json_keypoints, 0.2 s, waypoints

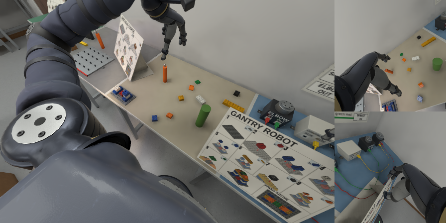R 484 -259 327, -2 -1 -100, 20 -98 1, 46, tips 15 16 124, 23 77 125, 6 77 126, -10 40 66, -22 39 60. L 472 287 398, 0 0 -100, -100 0 0, 96, tips 15 12 123, 23 -106 124, 6 -106 125, -10 -40 67, -21 -39 60. Base. Head 37 56. Camera 107 42 653, 44 33 -83, 60 -80 0
{"right": {"points": [485.9, -258.1, 447.2, 477.3, -226.6, 327.1, 490.6, -291.6, 327.4], "thumb": [14.6, 15.8, 124.2], "index": [23.4, 76.9, 125.3], "middle": [6.4, 77.5, 125.5], "ring": [-10.2, 40.0, 66.0], "little": [-21.7, 38.6, 59.7]}, "left": {"points": [471.7, 287.3, 518.3, 413.5, 287.1, 398.4, 529.5, 287.3, 398.3], "thumb": [15.1, 12.3, 123.0], "index": [23.2, -105.6, 124.3], "middle": [6.0, -106.2, 125.3], "ring": [-9.7, -39.8, 66.6], "little": [-21.1, -39.2, 60.0]}, "base": [0.0, 0.0, 0.000], "head": [0.643, 0.985]}

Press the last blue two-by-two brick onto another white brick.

{"right": {"points": [485.9, -258.1, 447.2, 477.3, -226.6, 327.1, 490.6, -291.7, 327.4], "thumb": [14.7, 15.4, 124.2], "middle": [6.4, 77.6, 125.5], "ring": [-10.3, 40.7, 65.3], "little": [-21.5, 38.6, 59.7]}, "left": {"points": [470.8, 287.9, 515.2, 412.6, 287.2, 395.3, 528.6, 288.4, 395.2], "thumb": [15.1, 9.1, 123.5], "index": [23.7, -100.6, 124.8], "middle": [6.0, -102.7, 125.3], "ring": [-10.4, -39.9, 66.9], "little": [-20.7, -38.6, 60.1]}, "head": [0.641, 0.984]}
